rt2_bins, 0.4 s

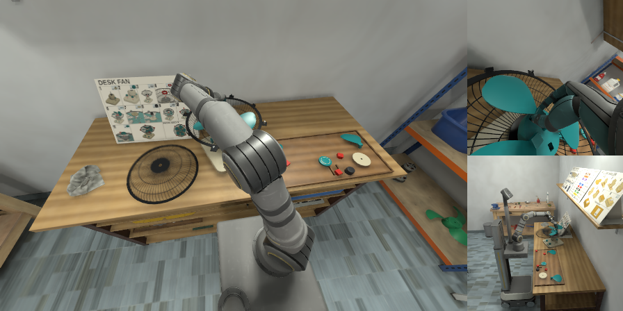R 549 126 211, 21 -8 -98, 52 -83 18, 5, tips 16 26 104, 15 49 106, 5 38 53. Base. Head -9 53. Camera 13 148 607, 60 -9 -79, -15 -99 0

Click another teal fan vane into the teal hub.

0 125 129 127 131 137 128 255 128 128 128 128 128 128 128 128 128 128 128 128 128 128
